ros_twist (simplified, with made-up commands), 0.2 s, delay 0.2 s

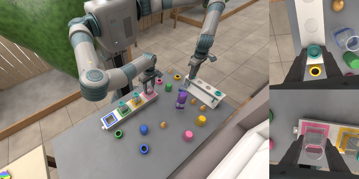R 427 -40 94, 0 0 -100, -4 -100 0, 51. L 556 258 120, 0 -1 -100, 1 -100 1, 36. Base. Camera 838 -400 760, -55 33 -76, 61 79 -10

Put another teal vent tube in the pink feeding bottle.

right_twist: {linear: {x: 0.001, y: 0.001, z: 0.001}, angular: {x: -0.01, y: 0.01, z: 0.00}}
right_gripper: {position: 0.062}
left_twist: {linear: {x: 0.001, y: 0.000, z: 0.063}, angular: {x: 0.00, y: 0.00, z: 0.00}}
left_gripper: {position: 0.032}
cmd_vel: {linear: {x: 0.000, y: 0.000}, angular: {z: 0.00}}
